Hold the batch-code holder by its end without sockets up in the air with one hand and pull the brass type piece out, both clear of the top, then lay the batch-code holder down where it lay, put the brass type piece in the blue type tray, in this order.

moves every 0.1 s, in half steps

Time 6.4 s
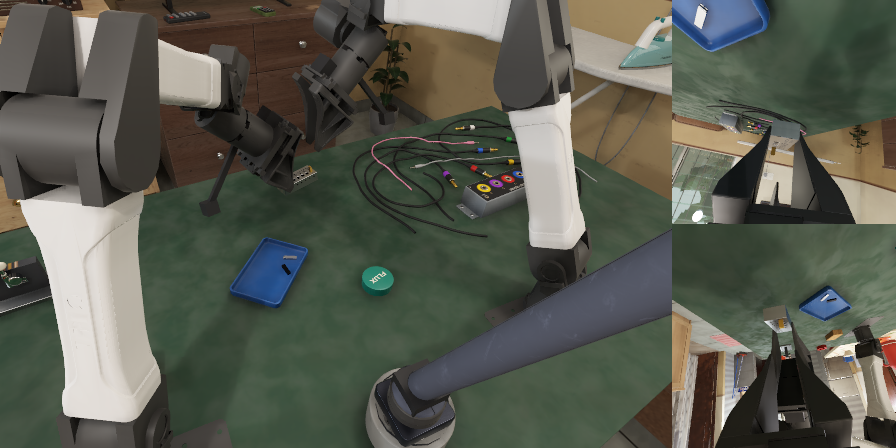C541 R491586402440569459557500418026 L483601396562566542442502581030

R491532488489494505500
R493540488485492506500
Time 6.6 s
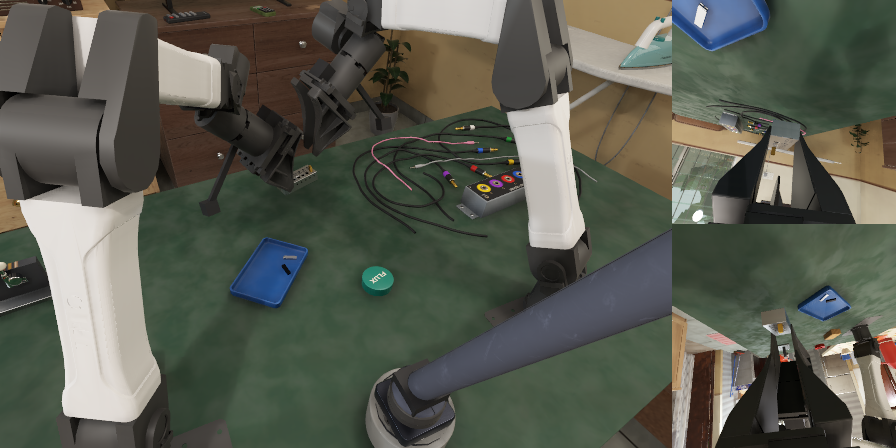C541 R491589402440567456558498419026 L483601396562566543442502581030

R494542487488492507500
R498540492489494507500
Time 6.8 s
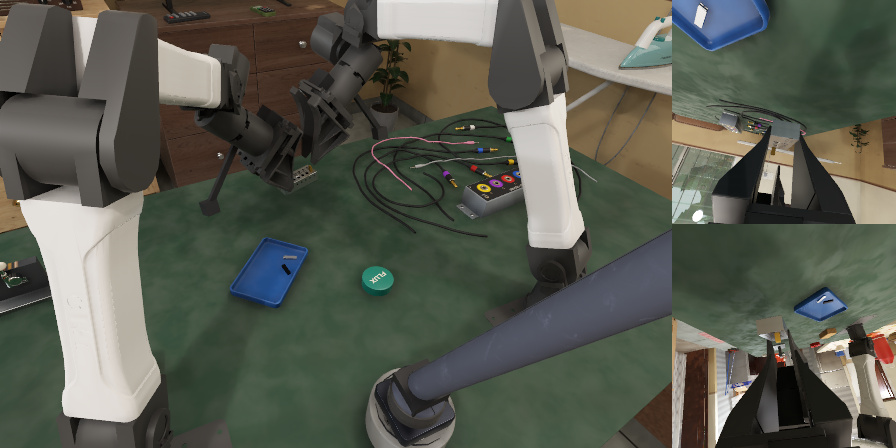C541 R490592400440564452560497420026 L483601396562566543442502581030

R501536498
R502532501496498501500
